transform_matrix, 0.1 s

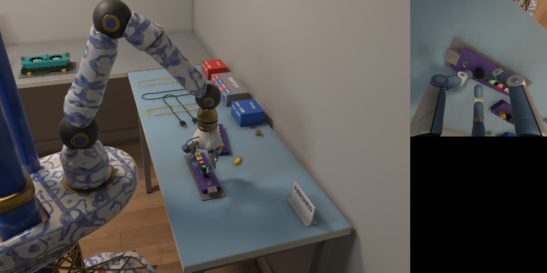R 365 -211 65, -1 -1 -100, 42 91 -1, 27, tips 0 -22 146, 19 10 147, -19 11 146. Base. Camera -258 -909 806, 55 63 -55, 76 -66 1
matrix: -0.909 0.417 -0.008 0.365 0.417 0.909 -0.007 -0.211 0.005 -0.009 -1.000 0.065; gripper: 0.027; thumb: 0.000 -0.022 0.146; index: 0.019 0.010 0.147; middle: -0.019 0.011 0.146
base: 0.000 0.000 0.000

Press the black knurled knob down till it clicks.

matrix: -0.909 0.417 -0.002 0.364 0.417 0.909 -0.006 -0.210 0.000 -0.006 -1.000 0.064; gripper: 0.020; thumb: 0.000 -0.018 0.146; index: 0.015 0.008 0.147; middle: -0.015 0.009 0.146
